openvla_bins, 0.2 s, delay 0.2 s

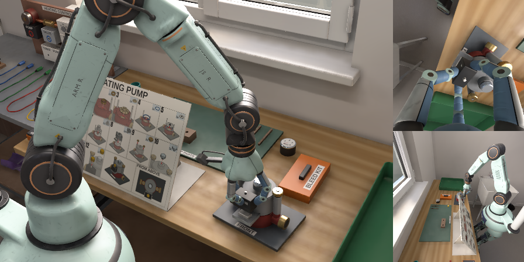R 109 160 1128, 7 80 60, 64 -49 59, 35, tips 0 -8 144, 30 17 146, -30 16 146. Base. Camera 936, -7 -80 -59

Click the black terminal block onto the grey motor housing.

127 133 130 135 130 121 36 128 128 128 128 128 128 128 128 128 128 128 128
